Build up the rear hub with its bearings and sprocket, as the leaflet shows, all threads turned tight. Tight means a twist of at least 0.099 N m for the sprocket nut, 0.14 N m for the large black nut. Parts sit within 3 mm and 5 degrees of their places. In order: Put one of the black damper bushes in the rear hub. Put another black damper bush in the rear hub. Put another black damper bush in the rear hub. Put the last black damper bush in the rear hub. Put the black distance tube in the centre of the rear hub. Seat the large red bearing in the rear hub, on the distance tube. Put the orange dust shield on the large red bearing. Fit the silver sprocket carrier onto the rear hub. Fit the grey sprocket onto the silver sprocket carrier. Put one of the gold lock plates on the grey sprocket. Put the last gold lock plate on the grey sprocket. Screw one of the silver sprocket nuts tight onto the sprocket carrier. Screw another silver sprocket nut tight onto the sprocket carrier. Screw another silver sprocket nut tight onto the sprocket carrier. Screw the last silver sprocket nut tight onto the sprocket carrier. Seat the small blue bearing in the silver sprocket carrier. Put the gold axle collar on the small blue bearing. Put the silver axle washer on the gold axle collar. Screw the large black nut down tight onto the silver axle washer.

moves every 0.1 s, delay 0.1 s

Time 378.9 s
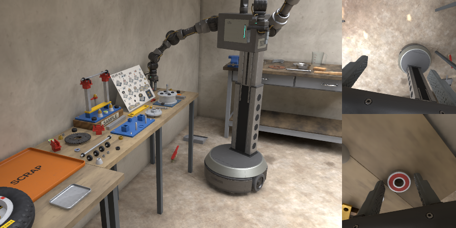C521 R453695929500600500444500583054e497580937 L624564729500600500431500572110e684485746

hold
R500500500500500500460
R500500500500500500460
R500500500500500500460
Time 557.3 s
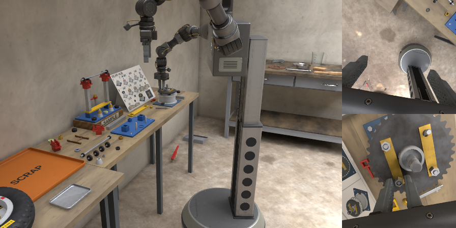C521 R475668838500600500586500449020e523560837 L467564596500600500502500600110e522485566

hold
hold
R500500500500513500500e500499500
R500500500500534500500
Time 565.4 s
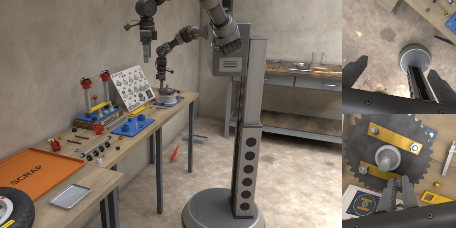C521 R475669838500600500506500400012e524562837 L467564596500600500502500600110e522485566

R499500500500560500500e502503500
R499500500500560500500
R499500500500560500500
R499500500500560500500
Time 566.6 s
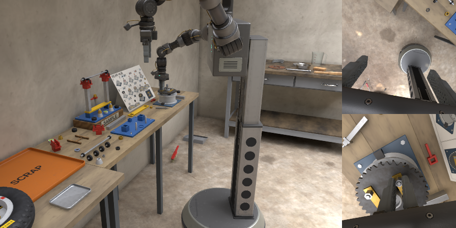C521 R475669838500600500429500570012e527568837 L468564596500600500502500600110e522485566

R500500500500560500500
R500500500500560500500
R500500500500561500500
R499500500500560500500
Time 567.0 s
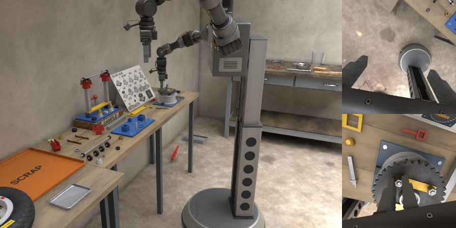C521 R475669838500600500502500600012e528571837 L467564596500600500502500600110e522485566

R499500500500561500500e500503499
R499500500500560500500
R499500500500548500500
R499500500500527500500
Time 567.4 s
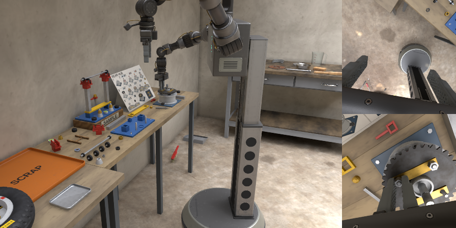C521 R475669838500600500573500568012e529572837 L468564596500600500502500600110e522485566

R500500500500509500500
hold
hold
R500500500500500500510
R499500500500500500508
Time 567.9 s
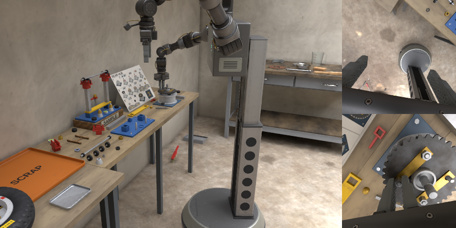C521 R475669838500600500587500549012e529573837 L467564596500600500502500600110e522485566

hold
R500500500
R501500500500496500500
R501499500500479500500
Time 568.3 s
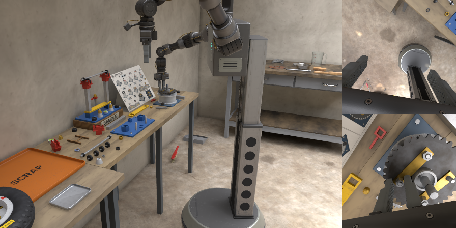C521 R474669838500600500587500549020e529573837 L467564596500600500502500600110e522485566

R500499500500459500500
R500500500500447500500
R500500500500443500500
R500500500500443500500
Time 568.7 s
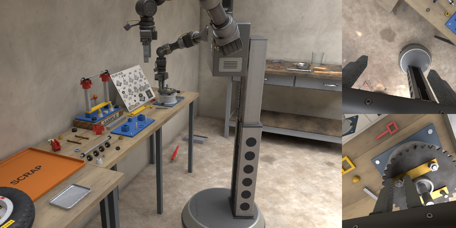C521 R475669838500600500558500582020e529572837 L467564596500600500502500600110e522485566

R500500500500443500500e498491501
R500500500500443500500
R500499500500443500500
R500499499500443500500
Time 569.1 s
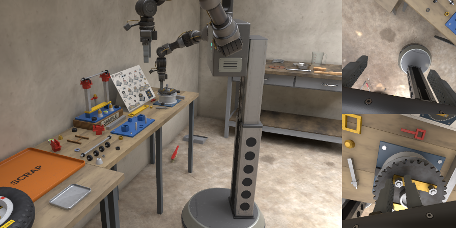C521 R475669838500600500486500599020e528570837 L467564596500600500502500600110e522485566

R500500500500443500500
R500500500500443500500
R501500500500443500500
R500500500500443500500
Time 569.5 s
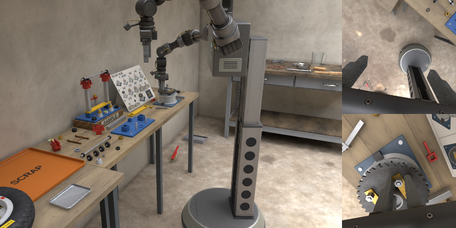C521 R475669838500600500421500562020e527568837 L467564596500600500502500600110e522485566

R500500500500443500500
R500500500500442500500e495492499
R500500500500443500500
R500499500500443500500
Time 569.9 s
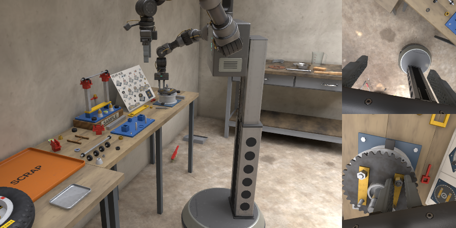C521 R475669838500600500400500491020e526567837 L467564596500600500502500600110e522485566

R500500499500443500500
R500499500500442500500
R500500500500443500500
R500500500500444500500
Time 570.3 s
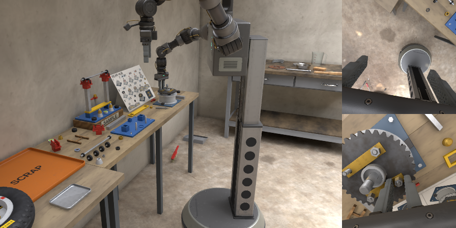C521 R475669838500600500435500424020e525564837 L467564596500600500502500600110e522485565

R500500499499446500500
R501500500499464500500
R500499500500484501500
hold
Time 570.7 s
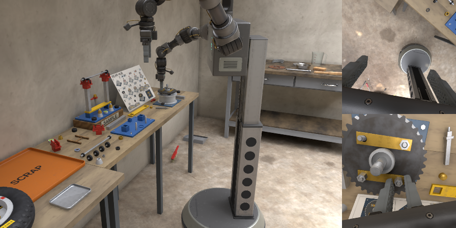C521 R475669838501600499496500400020e524563837 L467564596500600500502500600110e522485566

R500500500500500500480
hold
hold
hold
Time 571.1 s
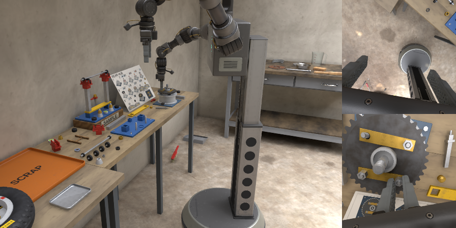C521 R475669838500600500499500400012e524563837 L467564596500600500502500600110e522485566

R500500500500504500500
R500500500500522500500
R500500500500544500500e500501500
R500500500500557500500
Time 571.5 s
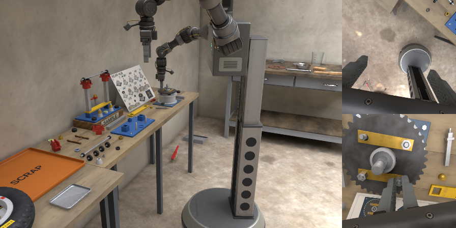C521 R475669838500600500489500401012e524563837 L467564596500600500502500600110e522485566

R500500500500561500500
R500500500500561500500
R500500500500561500500
R500500500500561500500
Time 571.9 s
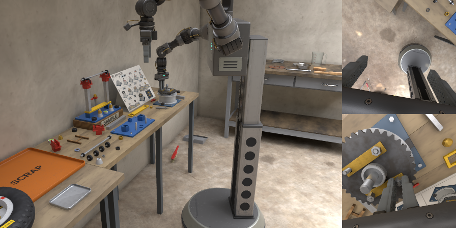C521 R475669838500600500422500437012e526565837 L467564596500600500502500600110e522485565

R500500499500561500500
R500500499500560500500
R500500499500561500500
R499500499500561500500e500503500
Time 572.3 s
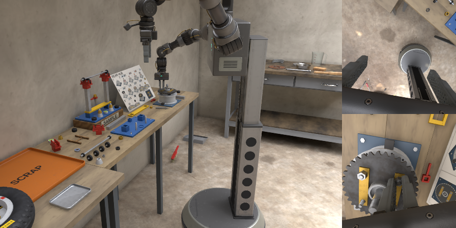C521 R475669838500600500401500513012e527567837 L467564596500600500502500600110e522485565

R499500500500561500500
R499500500500561500500
R499500500500561500500
R499500500500561500500
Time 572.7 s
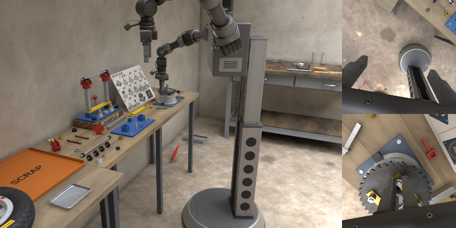C521 R475669838500600500441500581012e528569837 L468564596500600500502500600110e522485566

R499500500500558500500
R499500500500540500500
hold
hold
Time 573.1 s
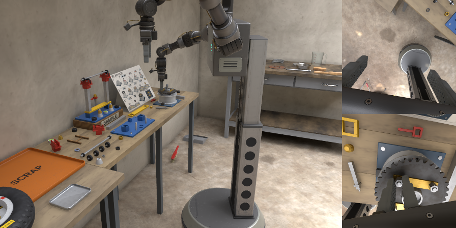C521 R475669838500600500508500600013e528571837 L467564596500600500502500600110e522485566

hold
R500500500500501500510
R500500500500501500507
hold
hold
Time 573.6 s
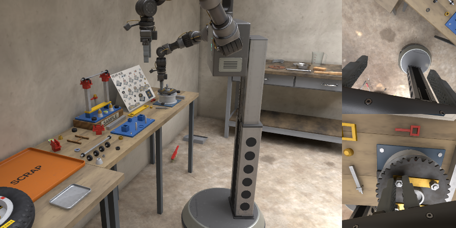C521 R475669838500600500512500599018e528572837 L467564596500600500502500600110e522485566

R500498500
R500486499
R500473494500499501500
R498472477500494501500e501487504
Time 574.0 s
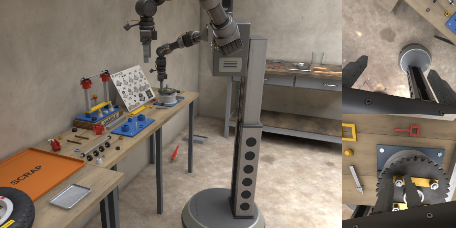C521 R475667838501600500512500599020e528571837 L467564596500600500502500600110e522485566

R496480457500489500505e494492499
R494492442500486499500e485500493
R493499438500485499500
R492502437500484500500e475506486
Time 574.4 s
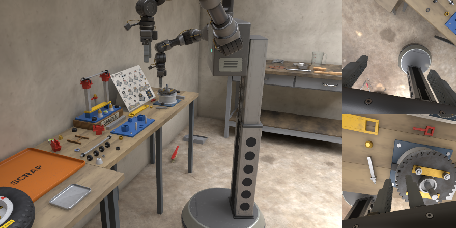C521 R473659825500600501501499600025e527568838 L468564596500600500502500600110e522485566

R493503437499484500500e471503483
R494503437499485500500e467500480
R494503438500485500500e463497476
R493503436500485500500e460496472
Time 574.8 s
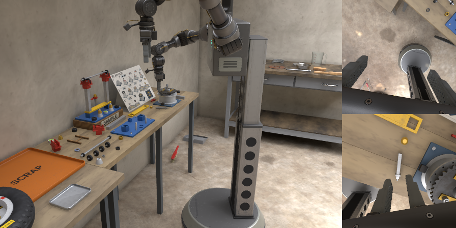C521 R470660801500600500480500598025e517569832 L467564596500600500502500600110e522485566

R493502437500485500500e460495469
R493502437500485499500e460499464
R493502438500484500500e462501461
R494503438499484500500e463500457
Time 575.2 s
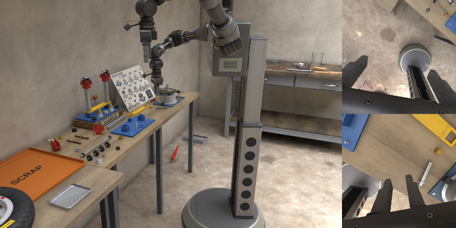C521 R467661776500600501460499592025e501568820 L467564596500600500502500600110e522485566

R494503437499484500500e463498452
R494502438500485500500e466500449
R493503437500485500500e470504447
R493503438500485500500e474505446
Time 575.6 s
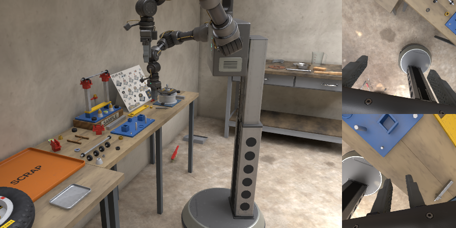C521 R464662752500600500442500581025e486568802 L467564596500600500502500600110e522485566

R494503440500485500500
R495502450500488500500
R496501462499491500500
R498500480499495500500
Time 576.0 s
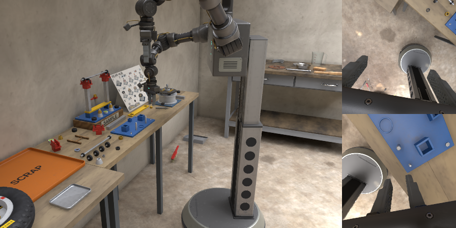C521 R461664729500600501427499569025e477570782 L467565596500600500502500600110e522485566

hold
R500500500
hold
R500500500
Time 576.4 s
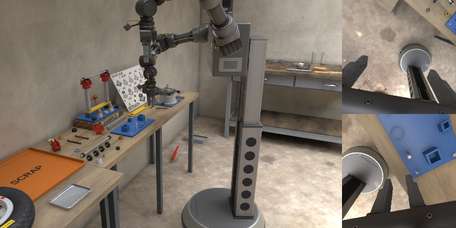C521 R461664724500600500424500565025e476570777 L467564596500600500502500600110e522485566

B502500503
B507500512
B514500525
B522501539
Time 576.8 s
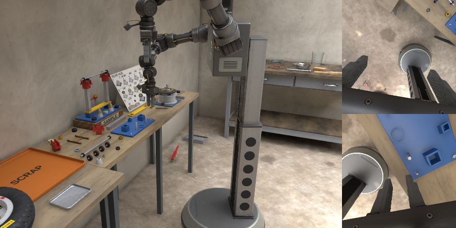C521 R460663723500600500424500565025e474570776 L468564595500600500501500600110e523485565

R498501498 L498502497 B529501551
B535502560
B540502568
R500500498 B543503575
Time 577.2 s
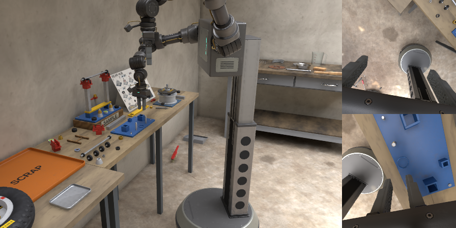C521 R444664705500600500416500554025e452570760 L470564580500600500487500599110e529485557

L501500499 B544503577
B545503578
B545503576
B542503574
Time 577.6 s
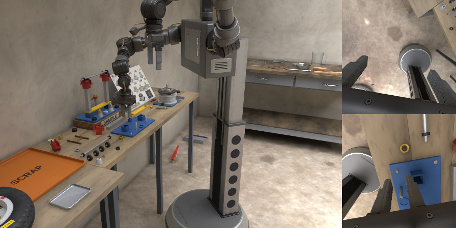C521 R425664672500600500406500534025e420570728 L478564556500600500466500594110e541485547

B538503567
B534502559
B528502546
R500499502 L501498503 B521501535
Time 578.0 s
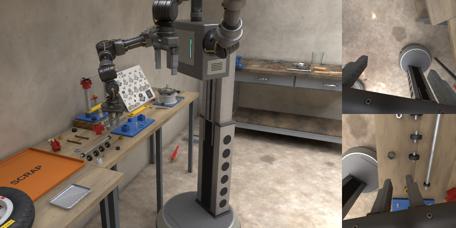C521 R415664640500600500401500514025e399570693 L490565536500600500448500585110e553485541

L500498503 B513501522
R500499503 L499498503 B505501509
hold
R501499503
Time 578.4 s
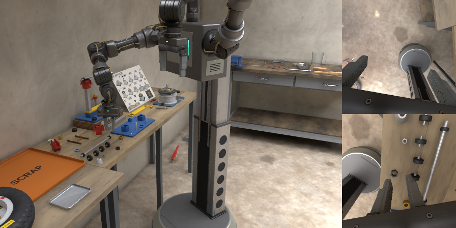C521 R412664628500600500400500507025e393570680 L495565530500600500442500581110e557485539

hold
hold
hold
hold
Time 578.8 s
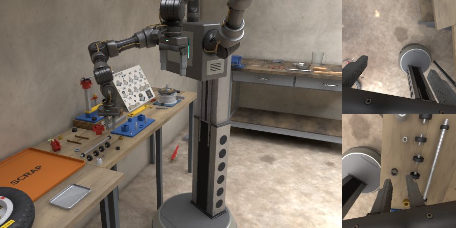C521 R413664629500600500400500507025e393570681 L495564531500600500442500581110e557485539

L500500501
hold
hold
hold
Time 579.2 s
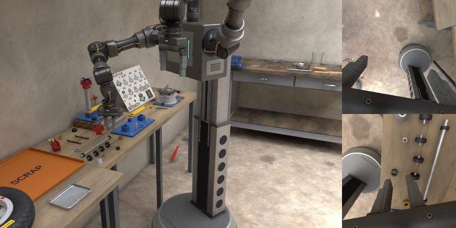C521 R413664629500600500400500507025e393570681 L495564530500600500442500581110e557485539

R494506489500501500500 B500500500
R487514478500503500500
R481523468500504500500
R479531465500504500500
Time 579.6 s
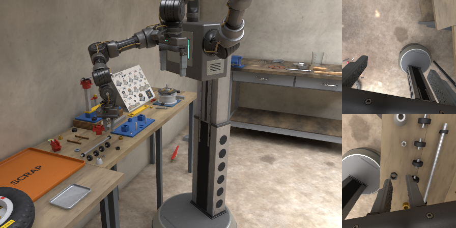C521 R411666625500600500400500509025e395572678 L495564531500600500442500581110e557485539

R483542472500503500500
R491549484
R496546495
R499535499
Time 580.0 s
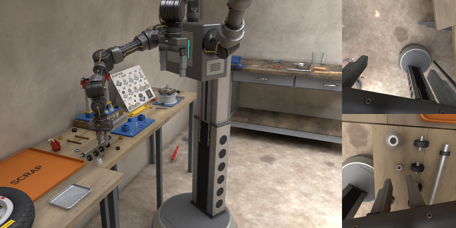C521 R404681615501600501401501513025e403581667 L495565530500600500442500581110e557485539

R500520500
hold
R500501500
hold
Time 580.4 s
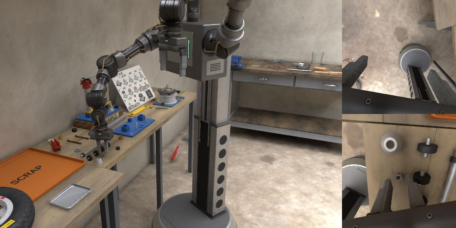C521 R404690614500600500401500513025e407587665 L495564530500600500442500581110e557485539

hold
R500505500500501501500
R501510500
R501514500
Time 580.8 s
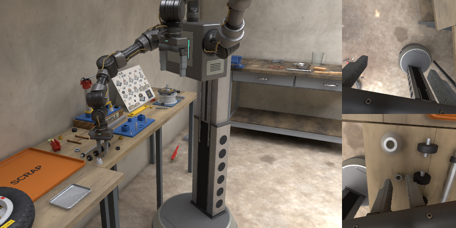C521 R404691614500600500401500513025e407587665 L495564530500600500442500581110e557485539

R500512499
hold
R500503500
R500500501499500500500
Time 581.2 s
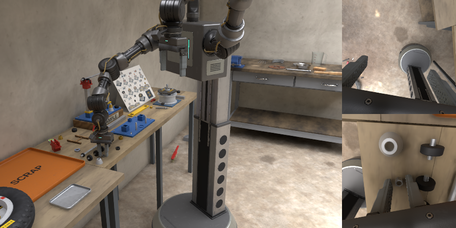C521 R404695614500600500401500514025e410590664 L495565530500600500442500581110e557485539

R500500501499500500475
hold
hold
hold
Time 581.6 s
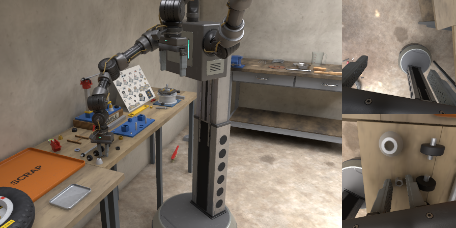C521 R404695614500600499401500514025e410590664 L495564530500600500442500581110e557485539

hold
hold
hold
hold
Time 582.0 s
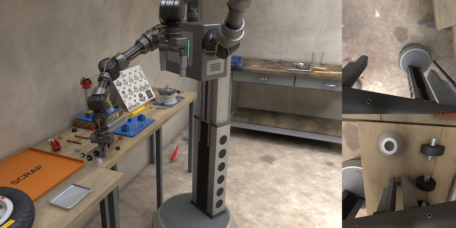C521 R404695614500600499401500514012e410590664 L495564530500600500442500581110e557485539

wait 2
R500487500e493489500
R500473500
R500456500
R500450502500499500500
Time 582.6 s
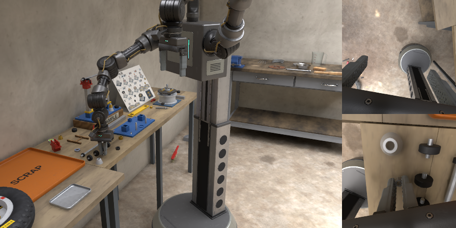C521 R404691614499600499401499514012e407587665 L495564530500600500442500581110e557485539

R496450513501490500500
R492458526501479499500
R487472541501467499500e472470537
R484485550500459499500e474475542
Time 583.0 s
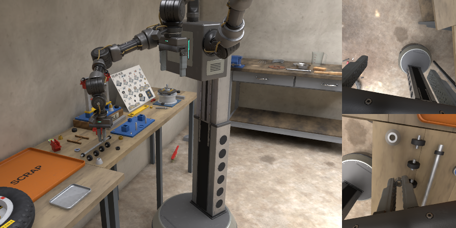C521 R403673619499600500400499501012e398575672 L495565530500600500442500581110e557485539

R483493556500455500500e477478546
R483494557500453500500
R483494557500453500500
R483494556500453499500
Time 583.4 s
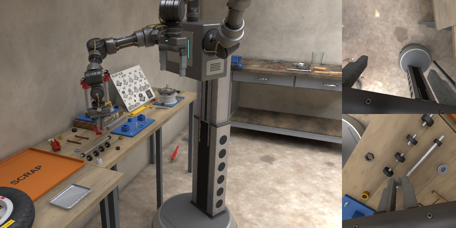C521 R397668639499600499415499447012e389566690 L495564530500600500442500581110e557485539

R483494555500454499500
R483494555500454500500
R483494555500454500500
R483494553500456500500e499489548
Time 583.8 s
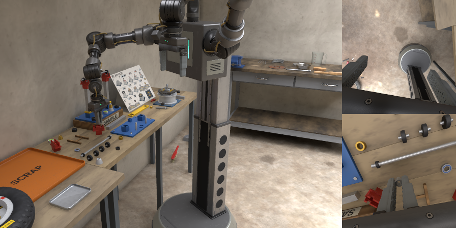C521 R390666660500600499462499407012e385559710 L495564530500600500442500581110e557485539

R487495543500464500500e501492540
R490496532500473500500e502497532
R495498517501485500500e502502518
R498500507501494500500e501503507
